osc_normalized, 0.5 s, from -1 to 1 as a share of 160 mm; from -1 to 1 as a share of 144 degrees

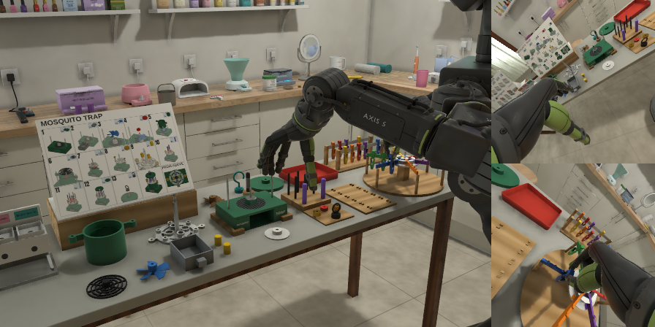R 346 -373 116, 0 -2 -100, 90 -44 1, 2, tips 15 34 124, 16 57 125, 7 45 62, -11 43 56, -22 42 51. L 288 452 311, 0 0 -100, -94 35 0, 96, tips 15 12 123, 21 -106 124, 4 -106 125, -13 -107 122, -28 -104 102. Base. Camera -143 1211 646, 55 -76 -33, -81 -58 -2

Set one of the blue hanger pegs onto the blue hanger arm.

[0.012, -0.003, -0.099, -0.002, -0.002, -0.001, 1.00, 0.000, 0.000, 0.000, 0.000, 0.000, 0.000, 0.000, 0.000, 0.000, 0.000, 0.000, 0.000, 0.000, 0.000, 0.000, 0.000, 0.000, 0.000, 0.000, 0.000, 0.000, -1.00, 0.000, 0.000, 0.000, 0.000, 0.000, 0.000, 0.000, 0.000, 0.000, 0.000, 0.000, 0.000, 0.000, 0.000, 0.000, 0.000, 0.000, 0.000]
